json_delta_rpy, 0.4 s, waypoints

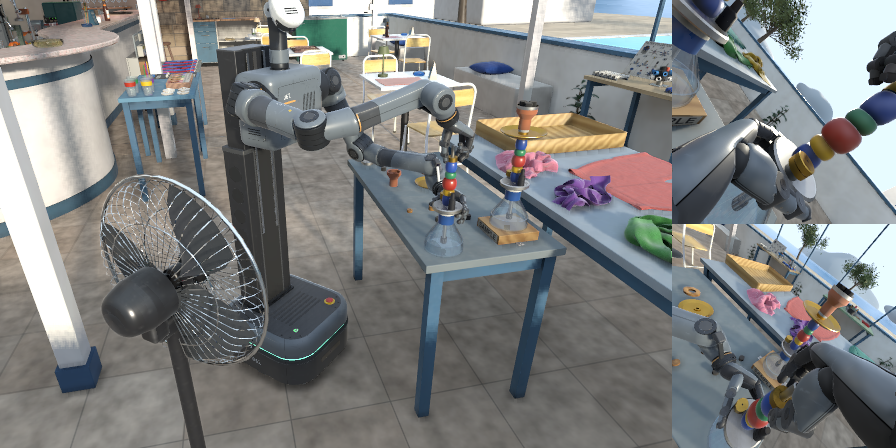R 655 73 1020, -7 2 -100, 47 88 -1, 35, tips 17 21 123, 26 73 125, 6 72 124, -13 40 66. L 647 81 843, 7 -99 -9, -99 -8 11, 80, tips 20 -1 126, 29 -105 124, 6 -88 125, -17 -97 121. Base. Camera 1142 -1258 1492, -51 73 -45, 83 56 -1

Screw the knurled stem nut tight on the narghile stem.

{"right": {"position": {"x": 0.4, "y": 1.5, "z": 0.0}, "rotation": {"roll": 0.6, "pitch": 0.1, "yaw": 20.7}, "grip": 0.28, "thumb": {"thumb_x": 0.1, "thumb_y": 0.0, "thumb_z": 0.1}, "index": {"index_x": -0.5, "index_y": -9.6, "index_z": 0.1}, "middle": {"middle_x": 0.0, "middle_y": -8.7, "middle_z": 0.0}, "ring": {"ring_x": -0.1, "ring_y": 0.0, "ring_z": -0.7}}, "left": {"position": {"x": 0.3, "y": 0.3, "z": -3.9}, "rotation": {"roll": 0.0, "pitch": 0.6, "yaw": 0.0}, "grip": 0.67, "thumb": {"thumb_x": 3.5, "thumb_y": -40.0, "thumb_z": -2.0}, "index": {"index_x": -4.0, "index_y": 29.2, "index_z": 5.0}, "middle": {"middle_x": 0.0, "middle_y": 0.6, "middle_z": 0.1}, "ring": {"ring_x": -0.2, "ring_y": 0.2, "ring_z": 0.0}}}
